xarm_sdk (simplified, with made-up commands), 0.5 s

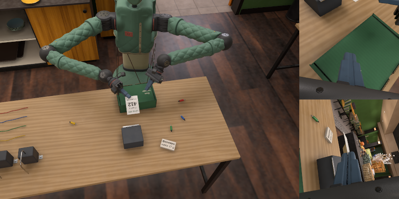R 874 -4 179, 67 73 -12, 16 1 99, 0. L 781 108 148, 53 -48 -70, -67 -74 0, 0. Base. Camera 1783 80 1423, -58 3 -81, 0 100 4
right.set_servo_cartesian([873.6, -3.9, 179.0, 96.9, -6.2, 136.7])
right.set_gripper_position(2)
left.set_servo_cartesian([781.0, 108.1, 147.5, -179.8, -45.3, -42.5])
left.set_gripper_position(0)
base.move(0.0, 0.0, 0.0)

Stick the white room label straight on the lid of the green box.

right.set_servo_cartesian([758.4, 3.0, 165.8, 99.5, -6.9, 137.3])
right.set_gripper_position(1)
left.set_servo_cartesian([780.6, 108.0, 147.2, -179.7, -45.4, -42.5])
left.set_gripper_position(16)
base.move(-0.1, 0.0, 0.0)
